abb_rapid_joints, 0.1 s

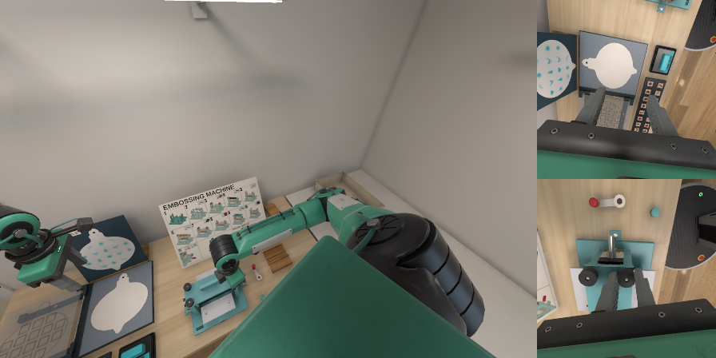R joints 39 42 -76 120 47 -89 -11, 391 -152 135, 0 0 -100, -100 10 0, 23. L joints 102 33 -115 96 -82 70 -48, 608 158 333, 0 0 -100, -95 31 0, 59. Torso joints 864. Base. Camera 117 -58 843, 54 -52 -66, -69 -73 0
T_ROB_R: MoveAbsJ [38.8,41.8,-76.0,119.8,46.9,-89.2,-10.9], vmax, fine, tool0;
T_ROB_R: g_MoveTo 22.5;
T_ROB_L: MoveAbsJ [101.5,32.8,-115.1,96.3,-82.3,70.2,-47.7], vmax, fine, tool0;
T_ROB_L: g_MoveTo 59.5;
Set_torso [864.0];
Set_base [0.0,0.0,0.0];

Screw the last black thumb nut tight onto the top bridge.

T_ROB_R: MoveAbsJ [33.7,40.7,-69.6,119.8,44.8,-92.0,13.8], vmax, fine, tool0;
T_ROB_R: g_MoveTo 0.0;
T_ROB_L: MoveAbsJ [101.5,32.7,-115.1,96.3,-82.3,70.2,-47.8], vmax, fine, tool0;
Set_base [0.2,-0.1,0.0];
